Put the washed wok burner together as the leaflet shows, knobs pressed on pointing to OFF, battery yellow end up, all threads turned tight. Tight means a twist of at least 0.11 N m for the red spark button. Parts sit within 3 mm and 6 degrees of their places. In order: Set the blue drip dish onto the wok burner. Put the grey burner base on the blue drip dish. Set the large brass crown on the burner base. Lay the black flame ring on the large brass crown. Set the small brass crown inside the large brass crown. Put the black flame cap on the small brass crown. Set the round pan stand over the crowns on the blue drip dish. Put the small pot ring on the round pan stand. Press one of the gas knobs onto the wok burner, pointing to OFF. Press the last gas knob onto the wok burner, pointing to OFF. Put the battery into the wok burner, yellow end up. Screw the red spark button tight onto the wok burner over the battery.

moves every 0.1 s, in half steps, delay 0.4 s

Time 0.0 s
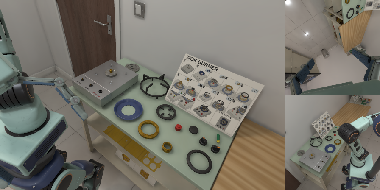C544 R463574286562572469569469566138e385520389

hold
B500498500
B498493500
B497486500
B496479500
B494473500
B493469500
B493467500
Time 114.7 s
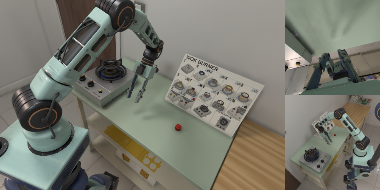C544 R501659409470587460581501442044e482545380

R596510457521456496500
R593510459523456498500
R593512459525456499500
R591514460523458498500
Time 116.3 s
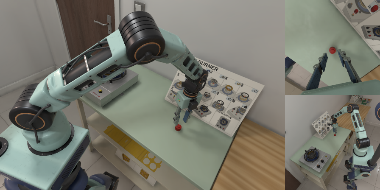C544 R559669383500600500593500536044e501547342

R500546502
R500540502
R500528500502500498460
R500514498502500498460
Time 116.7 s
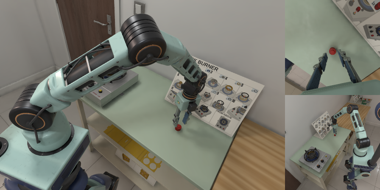C544 R559675383500600500593500536044e503550343

R500506498500500500460
R500502500500500500464
hold
hold
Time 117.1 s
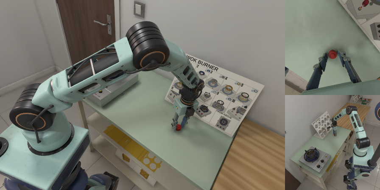C544 R559681383500600501593499536036e505553344

hold
hold
R498478502500494500500
R489456504498484500500
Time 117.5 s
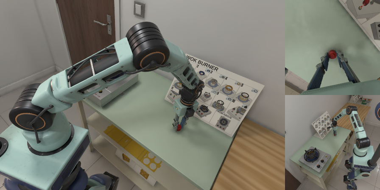C544 R559682383500600501593499536030e505553344

R467452514498464500500
R442460526500444502500
R427468531500434502500
R418474533500434500500
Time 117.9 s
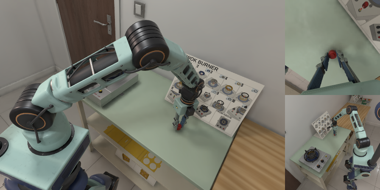C544 R558677383501600500591499541030e503550343

R414478537500436500500
R411480538500434502500e476474496
R409482540498434502500e478478498
R409484540500434502500
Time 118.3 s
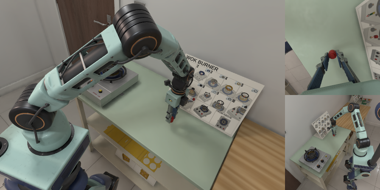C544 R543669390501600501563499578030e497541342

R407484541500434502500
R405486539500434502500
R407486539500434502500
R407484539500434502500
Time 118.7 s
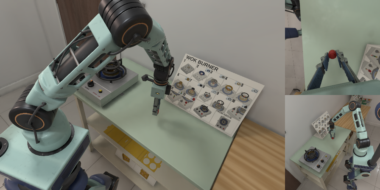C544 R523665398501600500517500599030e491535342

R407484541500434502500
R407486539500436500500
R407484539500436500500
R405484541500434502500
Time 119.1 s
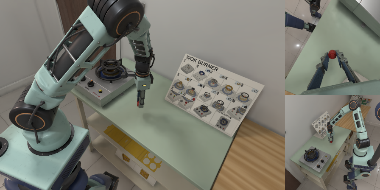C544 R502662407500600500466500594030e486531345

R407486539500434502500
R409488540500436502500e505512529
R409486540500434502500
R409488538500434502500
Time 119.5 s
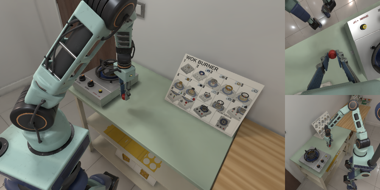C544 R481658416500600500425500566030e483530350

R416492535500438502500
R427498531500444502500
R453508522502460500500
R478516508502480500500
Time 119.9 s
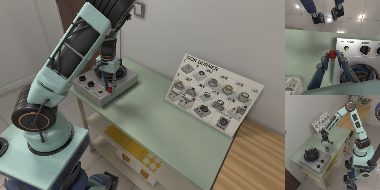C544 R461655425500600500402500521030e483532358

R496512501
R500506500
hold
hold
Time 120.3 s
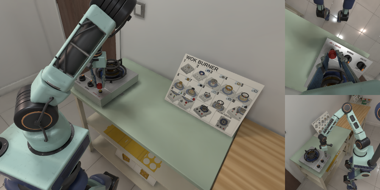C544 R450656429500600500401500490030e483536366

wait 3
R504514499498500500500
R507528497496500501500
R506528499
R502520500
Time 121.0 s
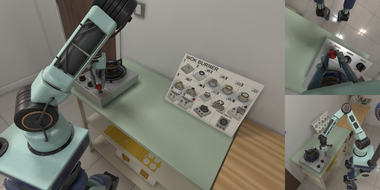C544 R450657429500600500401500490030e484536366

hold
R500502498
hold
hold
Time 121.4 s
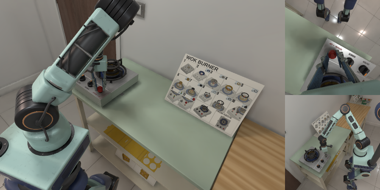C544 R451662429499600498401499490030e485540369

R500502498500546498504
R500502498500592498500
R500502498500610498500
R500502500498610498500
R500502500498610498500
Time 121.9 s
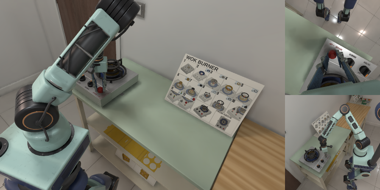C544 R451662429499600498400499494030e484538369

R500502500498610498500e459478511
R500502500498610498500
R500502500498610498500
R500502500498608498500
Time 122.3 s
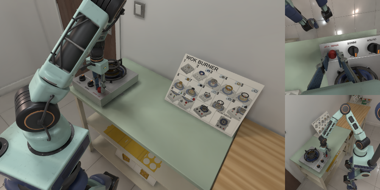C544 R451663429498600499428500569030e474532370

R500502500498610498500
R500502500498610500500
R500502502498608500500
R500502502498610500500
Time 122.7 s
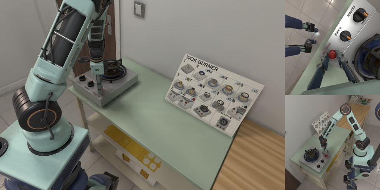C544 R451663429499600499503501600030e465527372

R500502502498610500500
R500500502498608500500
R500500502498610500500
R500500502500610500500
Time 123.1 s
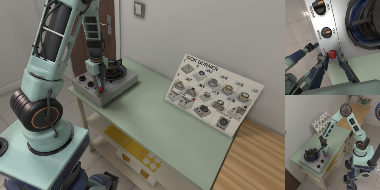C544 R451663429499600499576501565030e456525374

R500500502500610500500
R500500502500608500500e478498506
R500500502500608498500
R500500502500608498500
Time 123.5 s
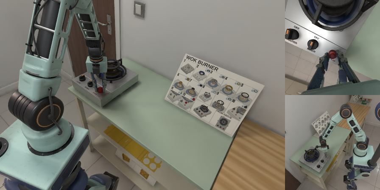C544 R451663429499600498599500486030e449523376

R500500502500608500500
R500500502500610500500
R500500502498610498500
R500500502498610498500
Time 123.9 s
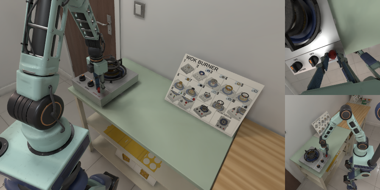C544 R451663429499600499565499424030e445523377

R500500502498610500500
R500500502498608500500
R498500502498610500500
R498500502498610500500
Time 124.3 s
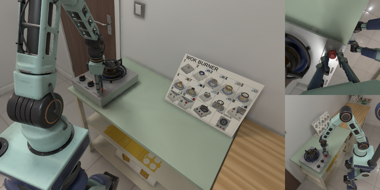C544 R451663429499600499476499403030e437523379

R498500502498602500500e477504506
R498500502500574500500
R498500502500542500510
R498500502500518500509
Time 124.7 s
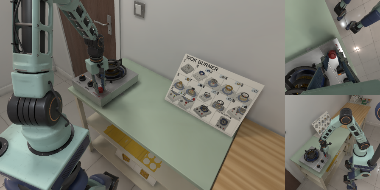C544 R452663429499600499412499452030e430523381

hold
hold
R500500498500492500500
R500500498500454500500
